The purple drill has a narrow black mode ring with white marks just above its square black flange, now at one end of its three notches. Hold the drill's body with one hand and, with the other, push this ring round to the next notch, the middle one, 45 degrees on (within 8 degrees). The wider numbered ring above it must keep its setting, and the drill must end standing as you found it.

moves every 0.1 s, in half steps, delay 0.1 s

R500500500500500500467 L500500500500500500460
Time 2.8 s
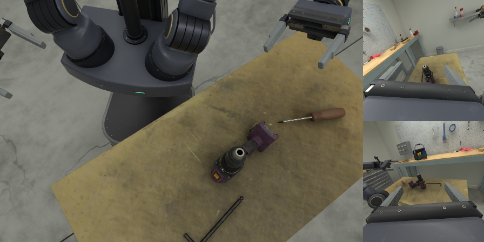C569 R422616322589513457456513411110e376579419 L556616331440516421431539560110e530587422

R516508497 L500508494504500498460
R540522492502502498500 L499522486512500495460
R564536487502502496500 L501534478520500493500
R577544485502502496500 L503542474524498491500
R585548484502502496500 L503548472526498489466
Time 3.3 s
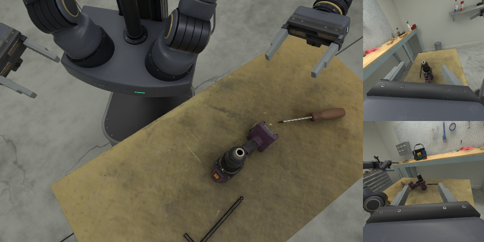C569 R432621320589512457455514412077e376578416 L556622327441526423432535564089e530585418

R583546484502502496500 L501546472526500489500
R583546482504504496500 L499546472526500489500
R585548482 L499548474526500489500
R587548482502502496500 L501548476526498489500
R585546482502502496500 L501546476524498489500
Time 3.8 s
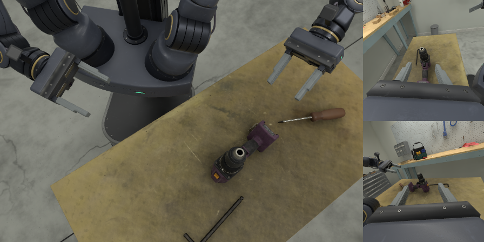C569 R456635315589510455454518413077e378576396 L556635320446550432435526571062e530580406

R583546482502504496500 L499546476524500489500
R585544482502504496500 L497546476526500489500
R585544480502502496500 L497546478526498489500
R585544480502502496500 L497546480526498489500
R583544480502504496500e587526424 L495544480526500489500
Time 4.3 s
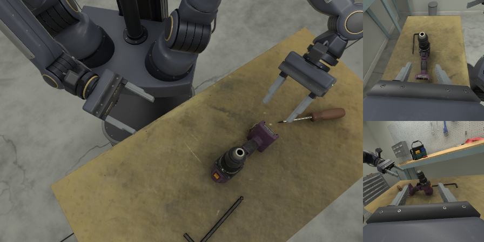C569 R480647309588508453453522415077e392578368 L556648313453570446436515575062e531577394

R585544478502504496500e591532432 L495546480526500489500
R587542476502502494500e589538438 L493546482524498489500
R585540476502502494500 L491546484524498489500
R577536479502502496500 L489542486522500491500
R571532477502502498500 L489542486520500491500
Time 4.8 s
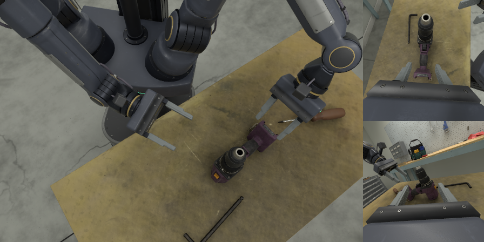C569 R503659303587505451452526416077e415587350 L555661308461585464436503577062e532576383

R555524480 L489534488512500493500
R537516484 L490526492504500498500
R520506493 L490516496
R508500498
hold
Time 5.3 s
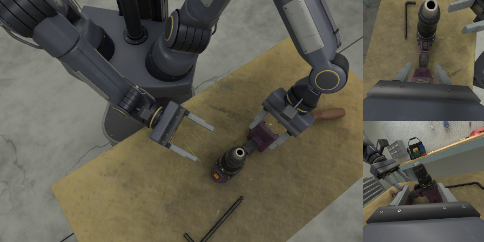C569 R515665298587505450451526417077e427595344 L553669305463588470436500577062e532576375

hold
L500498502
hold
hold
R496496504
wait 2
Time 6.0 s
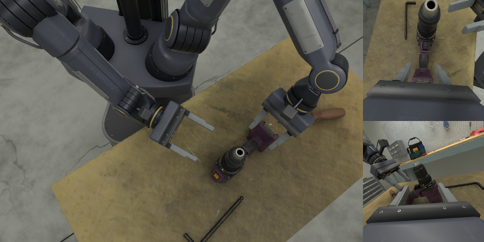C569 R515664298587505450451526417077e426595344 L553669305463588470436500577062e532576375

hold
R508500496 L488520495
R519502487 L475546487
R529504483 L469564481500498500500
R531502483 L469568479
R525502487500498498500 L475554483
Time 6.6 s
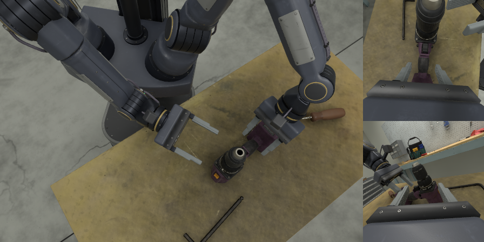C569 R519665295587505451451526417077e429597343 L549678302463588470436500577062e533577368

R514500493 L484532491
R504498500500500500500 L492512498
R500496502 L496502502
L498498502
L498498502500500500460
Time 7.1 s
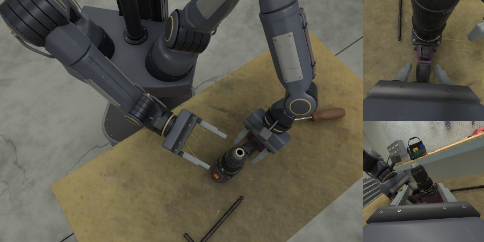C569 R523665293587504451452527417077e431599341 L545687299464588470436500577062e533579361

L498498502500500500460
L498498502500500500460
hold
L500498502500500500460
L498498502500500500464
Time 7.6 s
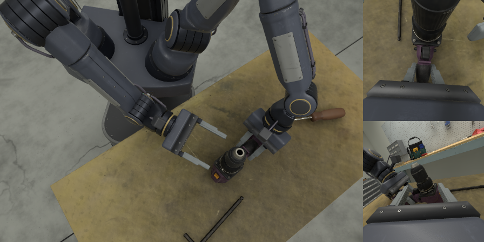C569 R523665293587505451452527417077e431599341 L545687299464588470436500577036e533579361

hold
L498506502
L498512502
L498514502
R500500500
hold
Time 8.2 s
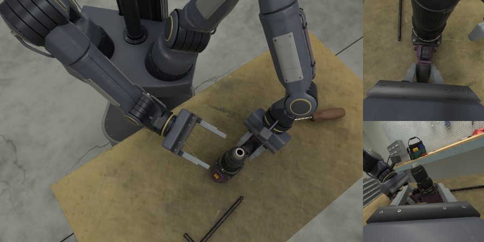C569 R523665293587504451452527417077e431599341 L545687299463588469436500577036e533579360

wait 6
R502498500
hold
R500500502
hold
R502498500
R516500491
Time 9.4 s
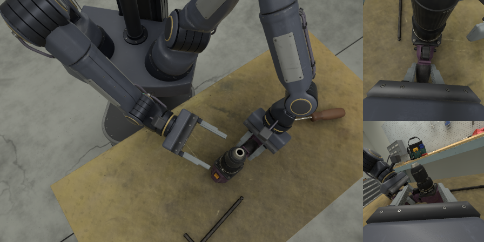C569 R523666293587504451452527417077e431599341 L545687299463588469436500577036e533579360

R529502485
R537502480
R537502482
R530502489
R518500495
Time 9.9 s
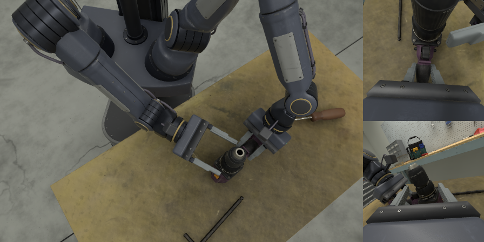C569 R531666289587504451452527417077e436603340 L545687299463588469436500577036e533579360

R512500503
R509500512
R507500516
R511502522500498502500
R511502522502488502500
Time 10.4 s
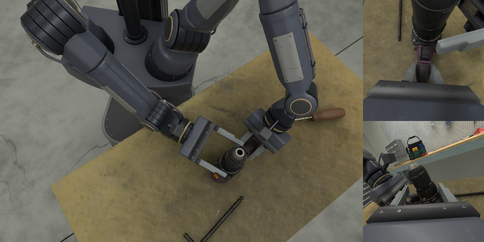C569 R533667289587504450451526417079e438604340 L545687299463588469436500577036e533579360

R511502520502478502500
R509500518504470502500
R511500518506466502500e469516471
R509500518504466500500
R507500520504466502500
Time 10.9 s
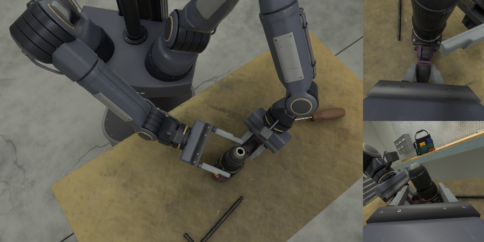C569 R534667289594507465465527410079e432606336 L545687300463588470436500577036e533579360

R505500518504466502500
R507500518504468502500
R507500518504472500500
R507500518504478500500
R507500512
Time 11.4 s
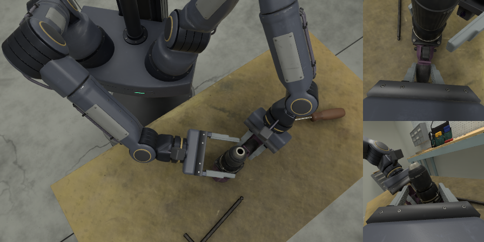C569 R535667290599509490488528405079e428611330 L545687300463588470436500577036e533579360

R506500506502492500500
R504498502
R502498496
R498496492
R487496489
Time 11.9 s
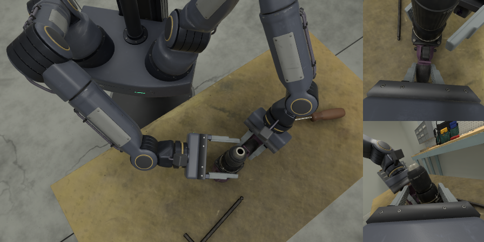C569 R536667290599510497494529404077e429613329 L545687300463588470436500577036e533579360

R466494493
R446492498
R442492501
R454494502
R472498501
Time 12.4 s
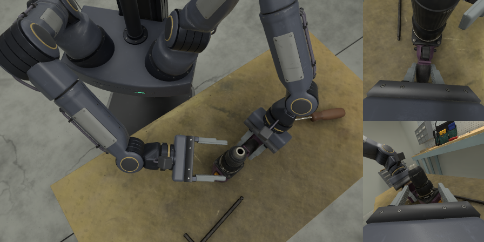C569 R526665288600509497494529405077e422610329 L545687300463588470436500577036e533579360

R490498500500500500500
hold
hold
L496506498
L496500498502498498526
L496498498
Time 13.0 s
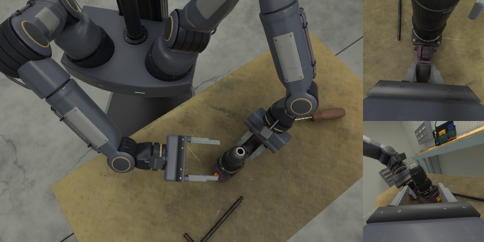C569 R523665288599510497494529405077e420609330 L545687300463588470436500577036e533579360

L496498500500500500500
hold
hold
hold
R494498502 L500494504
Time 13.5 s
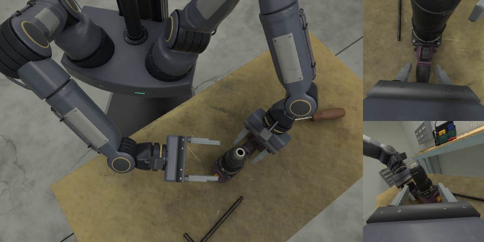C569 R523665288599510497494529405077e420608330 L545687299463588470436499577062e533579360

R472494503 L511470512
R448488502 L521444519
R430476503e461470516 L529422529
R424468503500500500533 L535412532500500500540
R426456505 L538408534500500500540
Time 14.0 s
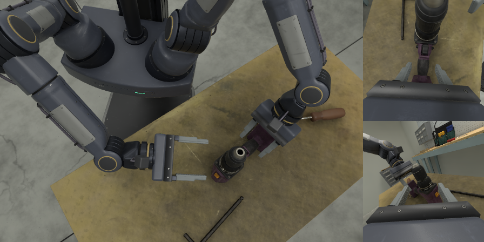C569 R513663288599509497494529405077e414604332 L549676303463588470436499577062e532577370

R434452505 L535414530500500500540
R452460504 L525434523500500500540
R470472501 L515458515500500500538
R486484501 L506480508
L502492504
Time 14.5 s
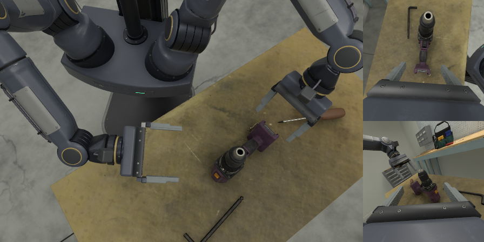C569 R498652289599510497494529405110e404596338 L558656309464588470436499576101e532576383

hold
hold
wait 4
R498500504 L496498504
hold
hold
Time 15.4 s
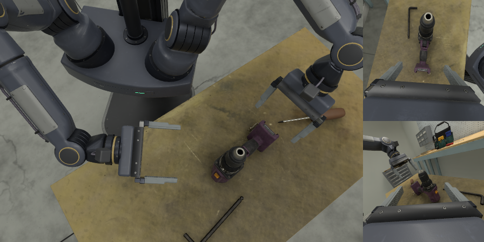C569 R498652289599510497494530405110e403596339 L558656310463588470436499577110e532576384

hold
R498498502
hold
hold
hold
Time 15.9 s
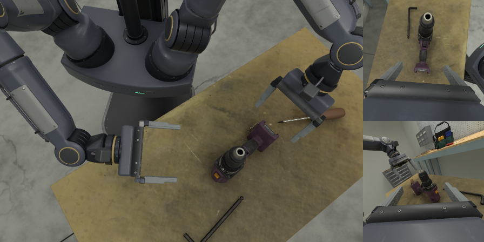C569 R498652289599510497494529405110e403596339 L558656310463588470436499577110e532576384

hold
hold
hold
hold
hold
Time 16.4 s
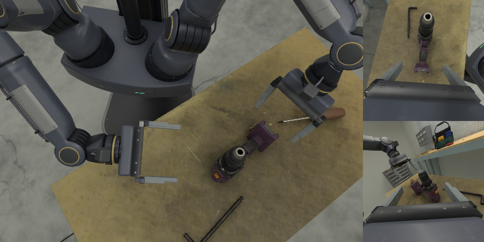C569 R498652289599510497494529405110e403596339 L558656310463588470436499577110e532576384

done
